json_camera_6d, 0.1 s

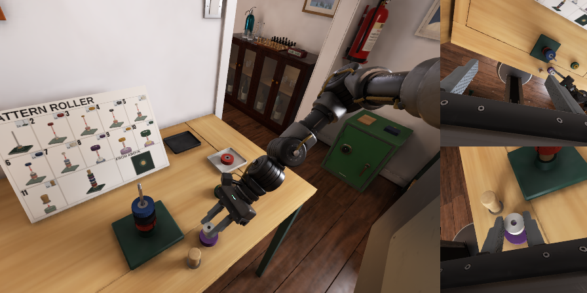R -29 215 571, -71 70 8, -50 -58 65, 30. L -330 -87 164, -11 78 62, 64 -42 64, 110. Camera 582, 11 -78 -62
{"right": {"position": [-0.029, 0.215, 0.571], "rotation": [-0.498, -0.421, -0.758, -0.496, -0.579, 0.647], "gripper": 0.030}, "left": {"position": [-0.330, -0.087, 0.164], "rotation": [-0.762, -0.464, 0.452, 0.639, -0.421, 0.644], "gripper": 0.110}}

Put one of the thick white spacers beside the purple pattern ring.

{"right": {"position": [-0.027, 0.217, 0.573], "rotation": [-0.499, -0.420, -0.758, -0.496, -0.579, 0.647], "gripper": 0.000}, "left": {"position": [-0.330, -0.087, 0.164], "rotation": [-0.762, -0.463, 0.452, 0.639, -0.422, 0.643], "gripper": 0.110}}
